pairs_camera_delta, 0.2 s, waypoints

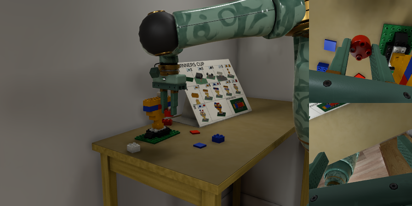R 533 -332 1341, 2 98 19, 81 -13 57, 110. L 48 25 931, 1 98 19, -69 -13 72, 31. Base. Camera 1134, -2 -98 -19

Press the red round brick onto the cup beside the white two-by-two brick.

R: position x=+0 y=+0 z=+0 | L: position x=-5 y=-23 z=+8 rotation rx=-0.2 ry=-8.3 rz=-1.7 grip=-10 | base forward=+0 left=+0 turn_left=+0.0
